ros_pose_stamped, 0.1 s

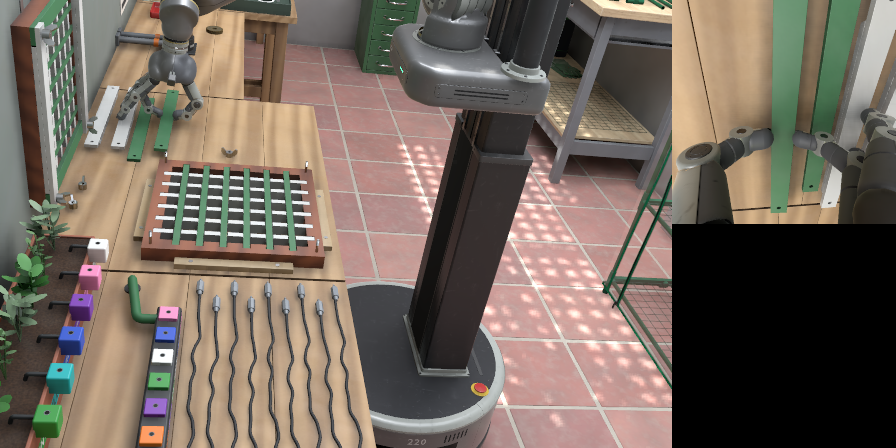R 660 -210 802, 9 0 -100, 100 0 9, 22, tips 0 -25 158, 30 106 171, 0 21 160, -30 105 171. Base. Camera 512 1468 1600, -16 -83 -54, -99 10 13
pose: {position: {x: 0.6598, y: -0.2099, z: 0.8015}, orientation: {x: 0.706, y: 0.707, z: 0.032, w: 0.035}}
gripper: {position: 0.0221}
thumb: {thumb_x: 0.0000, thumb_y: -0.0249, thumb_z: 0.1579}
index: {index_x: 0.0303, index_y: 0.1057, index_z: 0.1706}
middle: {middle_x: 0.0000, middle_y: 0.0205, middle_z: 0.1604}
ring: {ring_x: -0.0303, ring_y: 0.1053, ring_z: 0.1709}
base: {forward: 0.0000, left: 0.0000, turn_left: 0.000}

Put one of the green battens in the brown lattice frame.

pose: {position: {x: 0.6583, y: -0.1734, z: 0.8324}, orientation: {x: 0.705, y: 0.707, z: 0.029, w: 0.034}}
gripper: {position: 0.0074}
thumb: {thumb_x: 0.0000, thumb_y: -0.0209, thumb_z: 0.1560}
index: {index_x: 0.0303, index_y: 0.1027, index_z: 0.1720}
middle: {middle_x: 0.0000, middle_y: 0.0155, middle_z: 0.1583}
ring: {ring_x: -0.0303, ring_y: 0.1022, ring_z: 0.1723}
